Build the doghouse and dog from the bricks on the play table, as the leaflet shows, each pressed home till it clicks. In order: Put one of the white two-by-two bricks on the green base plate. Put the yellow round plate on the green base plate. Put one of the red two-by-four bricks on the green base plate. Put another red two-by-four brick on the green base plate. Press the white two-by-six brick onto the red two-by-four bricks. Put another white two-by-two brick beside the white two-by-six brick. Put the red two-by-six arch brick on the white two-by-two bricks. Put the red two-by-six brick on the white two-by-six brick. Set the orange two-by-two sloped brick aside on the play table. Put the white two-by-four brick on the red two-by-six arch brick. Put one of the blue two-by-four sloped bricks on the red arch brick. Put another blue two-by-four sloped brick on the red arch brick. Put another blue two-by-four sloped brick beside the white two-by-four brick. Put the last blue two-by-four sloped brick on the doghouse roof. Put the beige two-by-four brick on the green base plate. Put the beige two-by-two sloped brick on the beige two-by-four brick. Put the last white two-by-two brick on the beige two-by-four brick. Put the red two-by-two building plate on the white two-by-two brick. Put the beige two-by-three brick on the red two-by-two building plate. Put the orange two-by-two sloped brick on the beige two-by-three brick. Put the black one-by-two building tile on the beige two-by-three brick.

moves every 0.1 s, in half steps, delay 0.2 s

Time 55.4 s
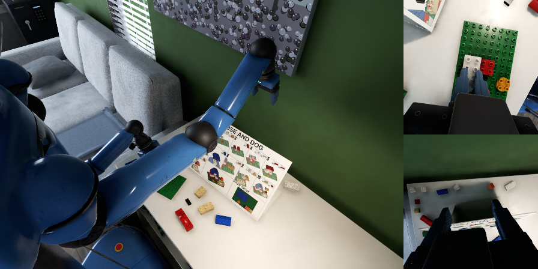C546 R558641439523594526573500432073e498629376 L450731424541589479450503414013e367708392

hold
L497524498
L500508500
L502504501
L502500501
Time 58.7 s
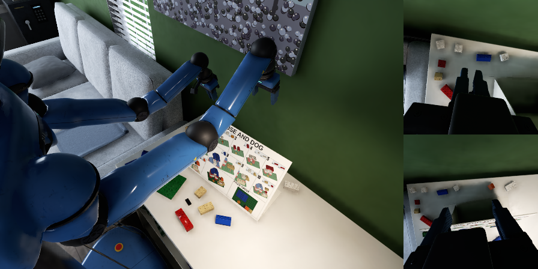C546 R558642440523594525573500432073e498630376 L512682492528594519564497423012e434656438

R500540500e500542500 L500540500e500540500
R500548500e498548499 L500548500e498544499
R500548500e498548499 L499548497e498544499
R500540500e500542500 L499542497e500540500
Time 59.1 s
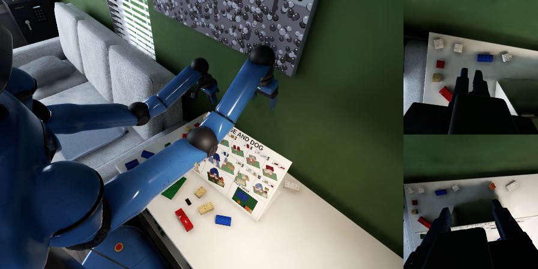C546 R558650440523594525573500432073e498639376 L512690492528594519564497423012e434664438

R498538499e500540500 L498538499e500538500
R498536499e500538500 L500534500e500536500
R500534500e500536500 L500534500e502536501
R500536500e500538500 L500538500e502538501
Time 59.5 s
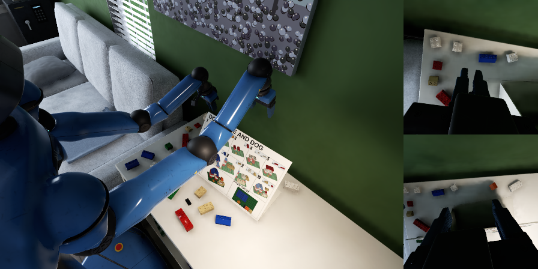C546 R558661440523594525573500432073e498648376 L512701492528594519564497423012e434673438

R500540500e500542500 L500540500e500540500
R498542499e500542500 L498540499e500540500
R498534499e500536500 L498534499e500536500
R500532500e500534500 L500534500e500534500
